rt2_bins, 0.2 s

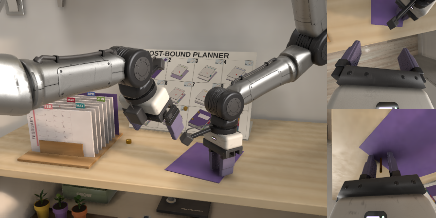R 101 -134 778, 0 0 -100, 97 24 0, 30. L 61 45 927, 34 -40 -85, -77 -64 0, 94. Base. Camera -636 216 1184, 92 -25 -29, -26 -96 -1

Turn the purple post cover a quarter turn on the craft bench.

0 128 128 129 128 128 128 254 128 128 128 128 128 128 0 128 128 128
